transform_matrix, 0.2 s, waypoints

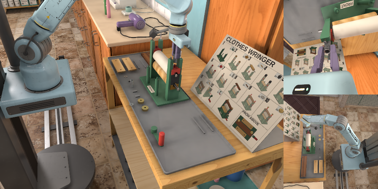R 588 -214 239, 0 0 -100, 1 100 0, 17. Base. Camera 176 -967 644, 28 76 -58, 94 -34 1
matrix: -1.000 0.009 0.000 0.588 0.009 1.000 0.003 -0.214 0.000 0.003 -1.000 0.239; gripper: 0.017
base: 0.000 0.000 0.000

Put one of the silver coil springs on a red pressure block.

matrix: -1.000 0.009 0.001 0.588 0.009 1.000 0.001 -0.214 -0.001 0.001 -1.000 0.227; gripper: 0.007
